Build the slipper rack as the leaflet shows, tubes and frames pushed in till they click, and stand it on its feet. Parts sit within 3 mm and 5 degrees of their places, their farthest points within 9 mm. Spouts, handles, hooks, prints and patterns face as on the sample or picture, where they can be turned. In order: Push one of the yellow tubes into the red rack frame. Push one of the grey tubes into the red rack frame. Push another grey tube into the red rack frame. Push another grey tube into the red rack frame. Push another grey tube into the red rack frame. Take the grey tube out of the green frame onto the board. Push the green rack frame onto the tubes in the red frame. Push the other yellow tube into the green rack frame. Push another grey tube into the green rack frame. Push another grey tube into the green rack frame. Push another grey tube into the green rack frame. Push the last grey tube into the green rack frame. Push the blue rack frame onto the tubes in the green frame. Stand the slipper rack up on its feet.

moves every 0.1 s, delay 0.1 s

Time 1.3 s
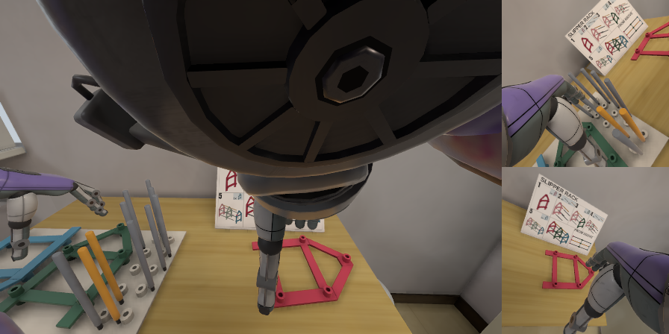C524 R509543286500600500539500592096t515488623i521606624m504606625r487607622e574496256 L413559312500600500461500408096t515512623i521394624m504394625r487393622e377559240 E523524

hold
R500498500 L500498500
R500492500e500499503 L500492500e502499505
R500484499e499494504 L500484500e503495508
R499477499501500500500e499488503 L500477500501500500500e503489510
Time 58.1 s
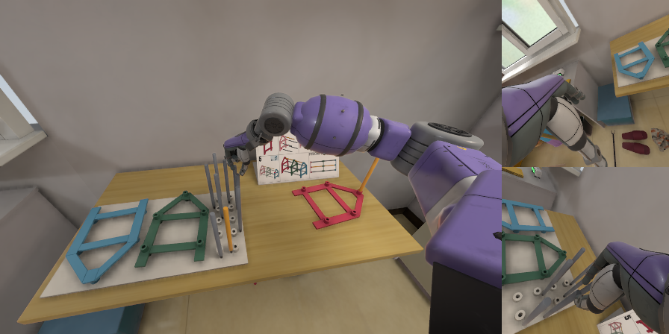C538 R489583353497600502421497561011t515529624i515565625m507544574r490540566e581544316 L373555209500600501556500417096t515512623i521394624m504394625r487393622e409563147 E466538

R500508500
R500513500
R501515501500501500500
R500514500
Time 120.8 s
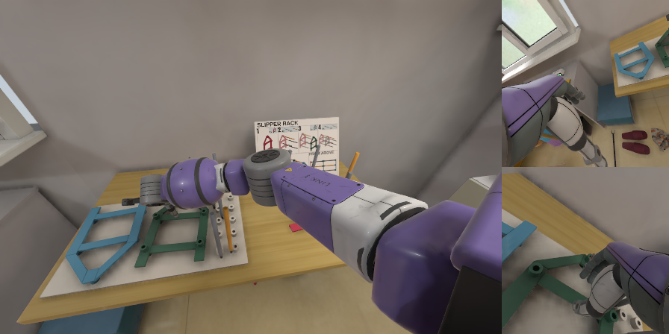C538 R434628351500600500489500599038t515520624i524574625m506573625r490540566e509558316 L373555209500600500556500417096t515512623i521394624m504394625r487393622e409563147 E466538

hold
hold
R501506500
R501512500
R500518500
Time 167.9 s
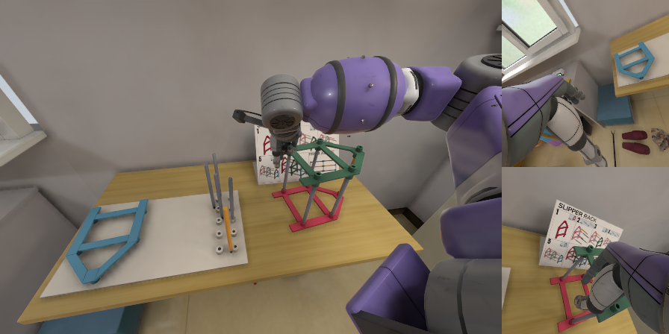C538 R517572348501600502533498594006t515531623i516562624m506544574r490540565e583518315 L373555209500600501556500417096t515512623i521394624m504394625r487393622e409563147 E466538

R474499479500481500500t499496502i499504502m500500501r500500501e493492503
R473501478500480500500t500502500i500498500m500501500r500499500e492495504
R473504478500481500500t499496501i499504501m500500501r500500501e489495505
R472506477500481500500
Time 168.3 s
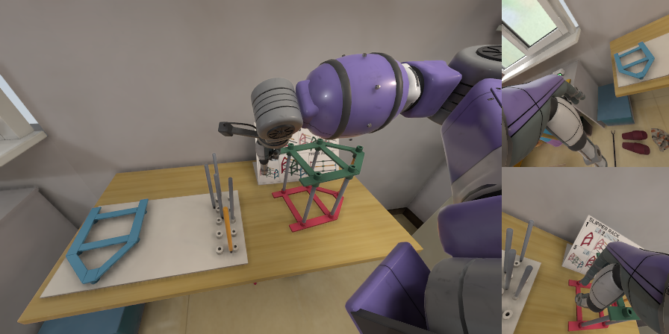C538 R506572339500600503505497600007t515531624i515563625m506544574r490540566e579516317 L373556209500600500556500417096t515512623i521394624m504394625r487393622e409564147 E466538

R471507476501481500500
R468511474500481500500i500501500
R467513474500482501500t500499500e475495510
R469515475500484501500
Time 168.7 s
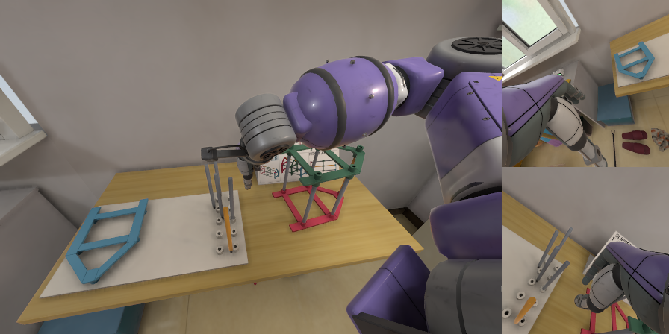C538 R495575330500600504481496598010t515529624i515565625m506544574r490540566e573514319 L373555209500600501556501417096t515512623i521394624m504394625r487393622e409563147 E466538

R474517478500488500500
R483517486500493500500 L500500500
R492514493
R498508498
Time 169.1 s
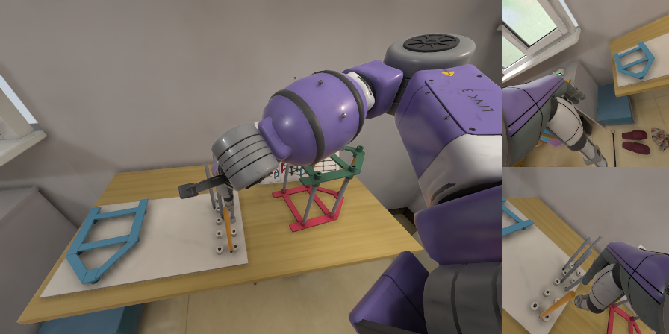C538 R484582321499600504464496593011t515528624i515565625m506544574r490541566e560515324 L373555209500600501556500417096t515512623i521394624m504394625r487393622e409563147 E466538

hold
hold
hold
R500504501
R500508502499500501500
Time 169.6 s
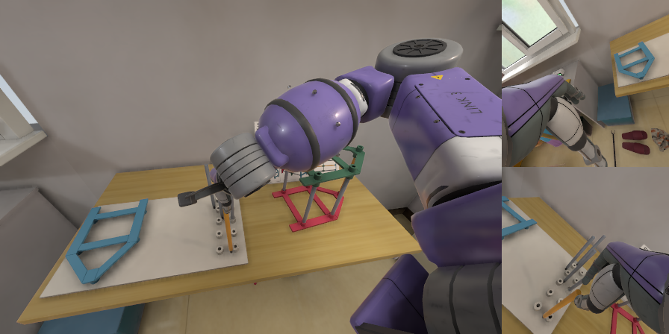C538 R483584320499600504464496593011t515528624i515565625m506544574r490541566e560515324 L373555209500600501556500417096t515512623i521394624m504394625r487393622e409563147 E466538

R500513501
R500515501
R500514500
R500511500e496503501
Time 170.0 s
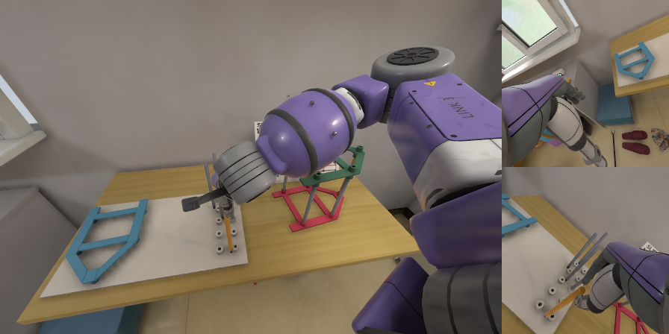C538 R483588321498600503464496593011t515528624i515565625m506544574r490541566e560518324 L373555209500600501556500417096t515512623i521394624m504394625r487393622e409563147 E466538

R500506500
hold
hold
hold
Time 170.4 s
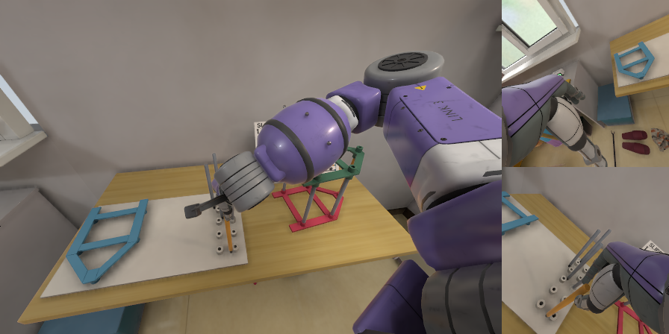C538 R483592321498600503464496593011t515528624i515565625m506544574r490541566e559520325 L373556209500600501556500417096t515512623i521394624m504394625r487393622e409564147 E466538

hold
Re504511501
Re506524501
Re508529501
R500500500e507529500
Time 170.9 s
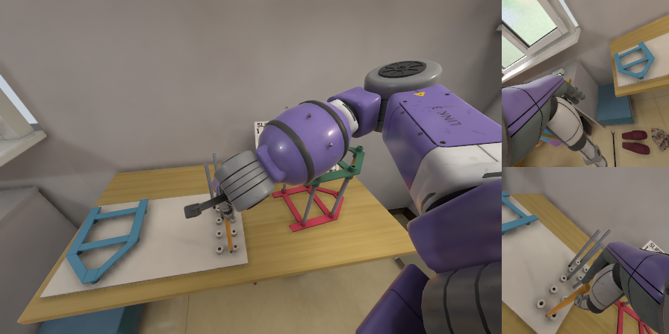C538 R483591321498600503464496593011t515528624i515565625m506544574r490541566e561527325 L373555209500600501556500417096t515512623i521394624m504394625r487393622e409563147 E466538

Re506529499
Re505528498
Re504527497
Re503529496
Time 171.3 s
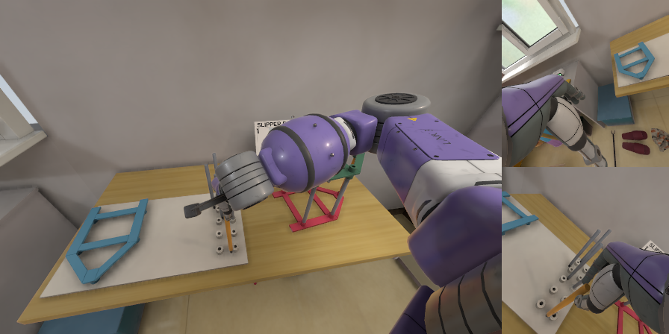C538 R483591321498600503464496593011t515528624i515565625m506544574r490541566e563535325 L373555209500600501556501417096t515512623i521394624m504394625r487393622e409563147 E466538

Re502527496
Re500525495
hold
hold
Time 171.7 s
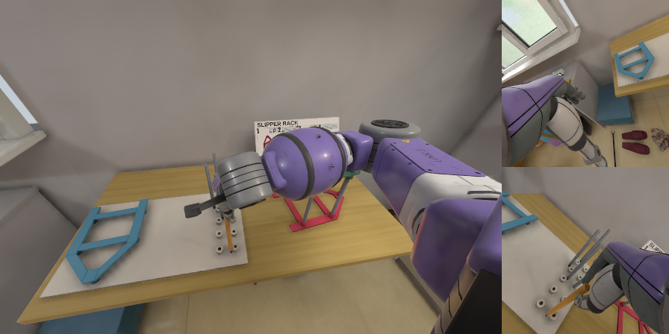C538 R483591321498600503464496593011t515528624i515565625m506544574r490541566e564548323 L373555209500600501556501417096t515512623i521394624m504394625r487393622e409563147 E466538

hold
hold
Rt500504500i500497500
Rt500505500i500496500
Rt500505500i500496500
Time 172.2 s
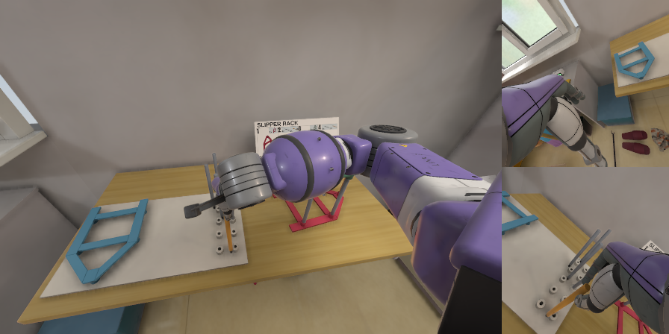C538 R483591321498600503464496593007t515531624i515563625m506543574r490541566e564548323 L373555209500600501556500417096t515512623i521394624m504394625r487393622e409563147 E466538

Rt500505500i500495500
Rt500504500i500496500
Rt500504500i501495500
Rt501503499i501497499r500500499
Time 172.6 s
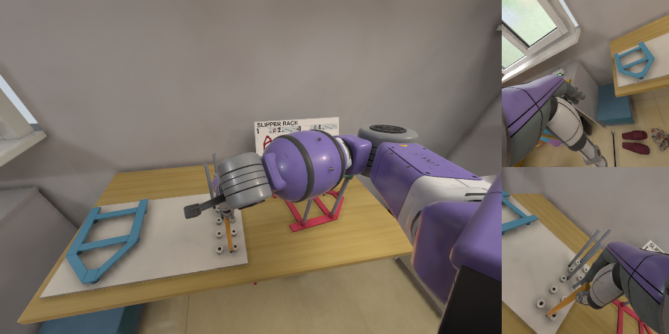C538 R483591321498600503464496593002t515534625i516560626m506543574r490541566e564548323 L373555209500600501556500417096t515512623i521394624m504394625r487393622e409563147 E466538

Rt501508497i501493497m500500498r500500497
Rt501511496i501489496m500500497
Rm500500497r500500497
R500499500t501511497m500500497r500500497
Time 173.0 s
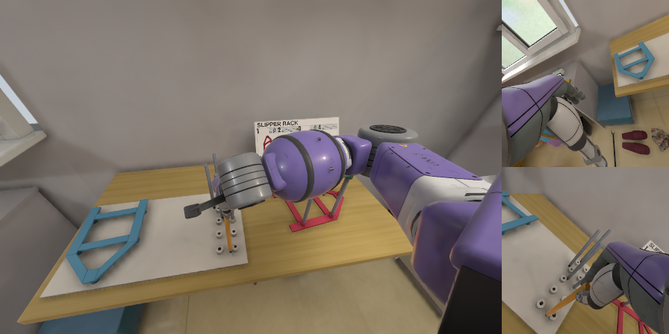C538 R483591321498600503464496593001t515535624i516559625m506544571r490541563e564548323 L373555209500600501556500417096t515512623i521394624m504394625r487393622e409563147 E466538

R500493500i502489496m500500497
R501485500m500500497r500500497
R502475501
R504466504m500500497r500501497
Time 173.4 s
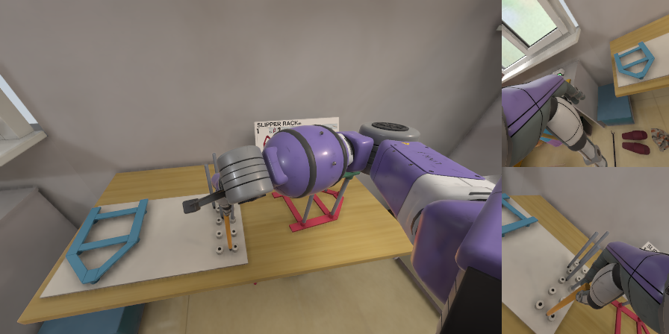C538 R483586321498600503464496593001t515535624i516558625m507544568r490541560e564545324 L373555209500600501556500417096t515512623i521394624m504394625r487393622e409563147 E466538

R511459511
R519456519
R525458525500499500500t501512496i501490497m500500497r500501498
R529462529
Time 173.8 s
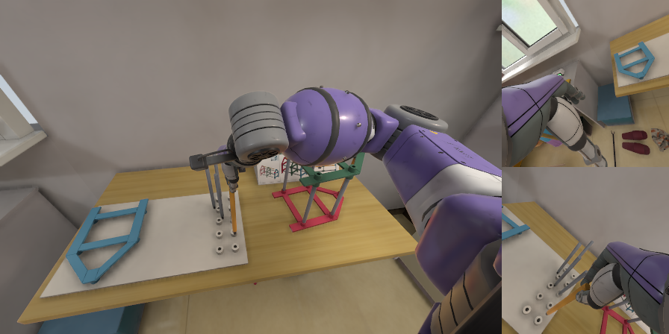C538 R489570326498600503463496593001t515535624i516558625m507544566r490542558e569539323 L373555209500600501556500417096t515512623i521394624m504394625r487393622e409563147 E466538

R531465531500498500500
R533466532m500501498r500501499
R534468531500498500500
R536468531
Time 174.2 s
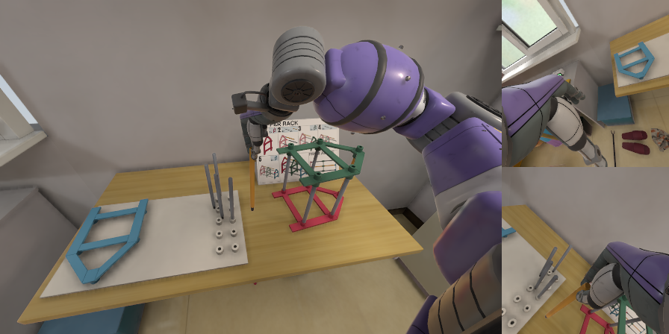C538 R504554341498600503461496592001t515536624i516559626m507545563r490543556e586532314 L373555209500600501556500417096t515512623i521394624m504394625r487393622e409563147 E466538

R537468529501498500500
R538467526501498500500
R539467524500497499500
R540467522500497499500
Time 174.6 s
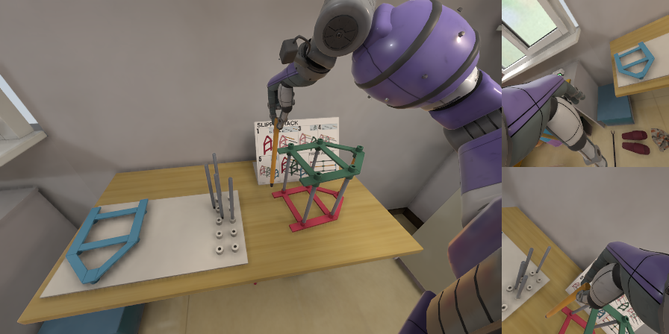C538 R517542351498600503458496591001t515536624i516559626m507545562r490543556e593530309 L373555209500600501556500417096t515512623i521394624m504394625r487393622e409563147 E466538

R541468519
R542468517501498500500
R543470517501497500500
R544474517
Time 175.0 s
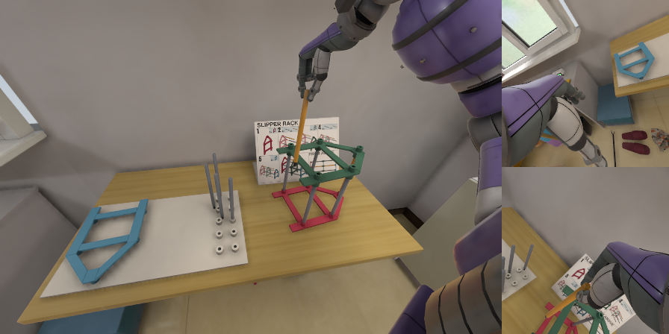C538 R537527360498600504454495589001t515536624i516559626m507545562r490543556e597527304 L373555209500600501556501417096t515512623i521394624m504394625r487393622e409563147 E466538

R548477519500498499500
R548480519500497499500
R548482520e498495501
R549485520500498499500e496494503
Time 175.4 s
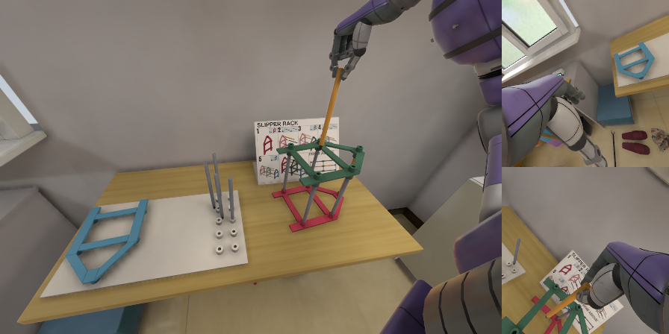C538 R557519368498600503451496587001t515536624i516559626m507545562r490543556e597526304 L373556209500600501556500417096t515512623i521394624m504394625r487393622e409564147 E466538

R550488521501498499500e493492505
R551492522501498499500e490490508
R552493522e486487510
R550497521500499499500e484482510
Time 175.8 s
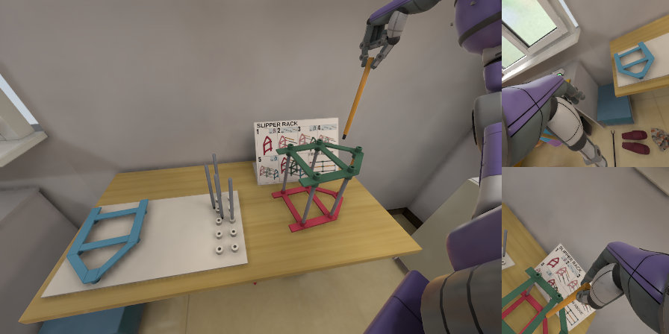C538 R578515377497600504449495586001t515536624i516559626m507545562r490543556e593522307 L373556209500600501556500417096t515512623i521394624m504394625r487393622e409564147 E466538

R546505520500499499500
R541510517501499499500t502510497i502489496
R527518512
R514520506
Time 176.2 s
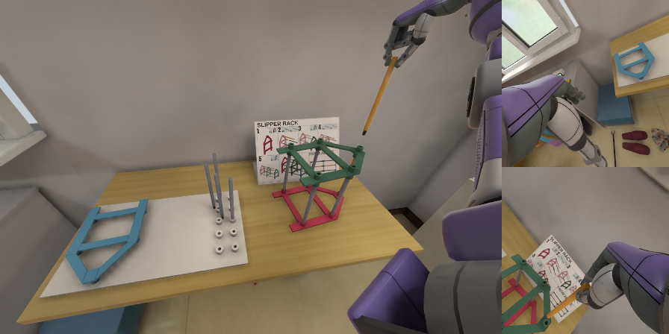C538 R595518383497600503447495585001t515536624i516559625m507545562r490543556e589515310 L373555209500600501556501417096t515512623i521394624m504394625r487393622e409563147 E466538

R505518503
R501513501
R500510500
R500509500
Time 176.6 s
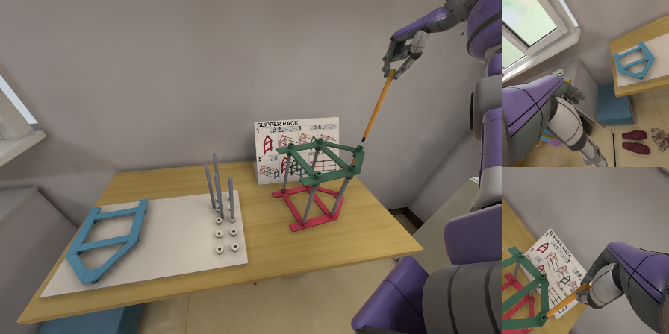C538 R596524384498600504447496585001t515535624i516558625m507545562r490543556e592520308 L373555209500600501556500417096t515512623i521394624m504394625r487393622e409563147 E466538

hold
hold
hold
R499501500
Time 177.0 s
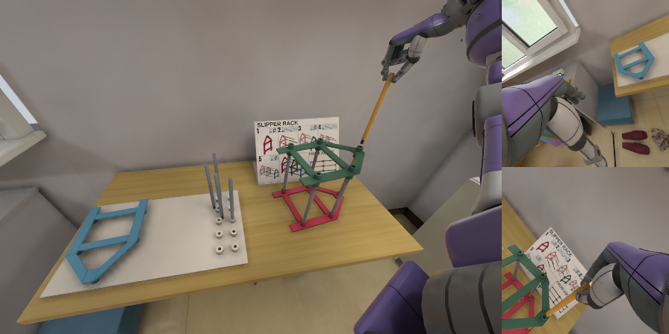C538 R596526384498600504447496585001t515535624i516558625m507545562r490543556e593521307 L373555209500600501556500417096t515512623i521394624m504394625r487393622e409563147 E466538

R499503499
R500505499
R501505499
R500505500
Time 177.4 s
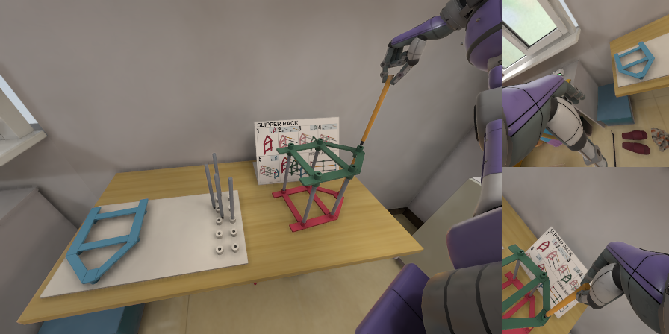C538 R596527384498600504447496585001t515535624i516558625m507545562r490543556e594523307 L373555209500600501556500417096t515512623i521394624m504394625r487393622e409563147 E466538

R500505500
R500506500
R500506500
R500506500
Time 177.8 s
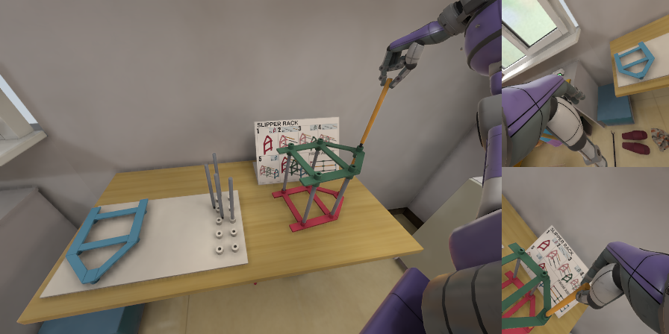C538 R596530384498600504447496585001t515535624i516558625m507545562r490543556e596524305 L373555209500600501556500417096t515512623i521394624m504394625r487393622e409563147 E466538

R500506500
R500505500
R500505501
R500504501
